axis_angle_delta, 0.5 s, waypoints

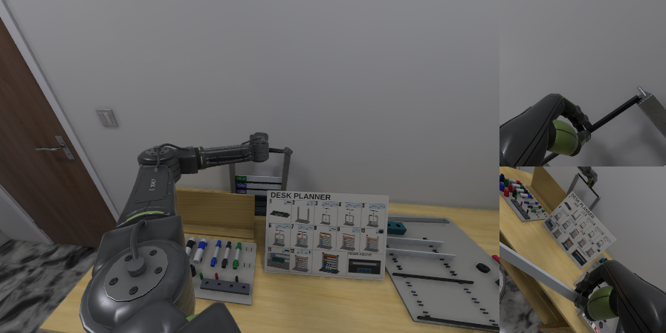R 433 -196 317, 0 1 -100, 41 91 1, 0, tips 15 41 124, 24 53 126, 6 54 125, -10 43 56, -22 42 51. L 559 621 317, 37 48 -80, -55 -58 -60, 0, tips 15 -41 123, 24 -54 125, 6 -54 125, -10 -43 56, -22 -41 51. Base. Head 53 31. Camera 77 73 676, 51 68 -52, 80 -60 0

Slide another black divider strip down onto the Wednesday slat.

right position: 0.0 0.0 0.0; rotation: 0.52 -0.24 -0.82 0.1; gripper: 0.0; thumb: 0.8 4.7 -3.4; index: -0.7 -2.8 -1.7; middle: -0.3 -2.5 -1.7; ring: 0.0 -0.1 0.0; little: 0.1 -0.1 0.1
left position: 0.3 -0.2 -0.6; rotation: -0.96 -0.29 -0.02 1.9; thumb: 0.6 -4.2 -2.8; index: -0.7 2.9 -1.8; middle: -0.3 2.8 -2.1; ring: 0.0 0.0 0.0; little: 0.1 0.1 0.1
base: 0.0 0.0 0.0
